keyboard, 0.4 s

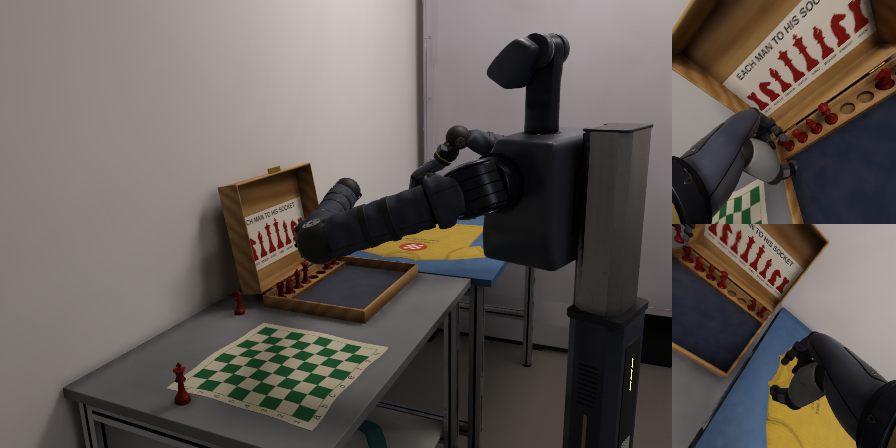R 255 386 1771, 0 100 -1, -90 0 44, 22, tips 15 21 124, 15 73 125, 6 43 74, -10 40 66, -21 39 59. L -89 471 1532, -9 100 3, 88 9 -46, 21, tips 15 -22 124, 15 -72 126, 6 -44 74, -10 -41 66, -21 -40 59. Base. Camera 608, -1 24 97, 100 4 0

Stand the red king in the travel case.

L> a40 s84 l1 x1
